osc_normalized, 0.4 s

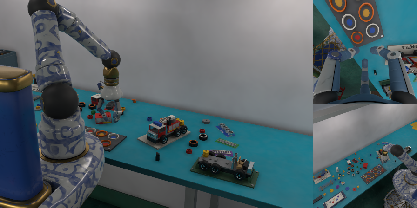R 436 14 129, -1 1 -100, 50 -87 -1, 31, tips 0 -24 147, 21 12 146, -20 12 146. Base. Camera -778 -595 757, 87 30 -39, 33 -94 2

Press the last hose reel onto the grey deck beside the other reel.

[0.025, 0.697, 0.006, 0.000, 0.006, 0.248, 0.56, 0.000, 0.000, 0.000, 0.000, 0.000, 0.000, 0.000, 0.000, 0.000, 0.000, 0.000, 0.000]
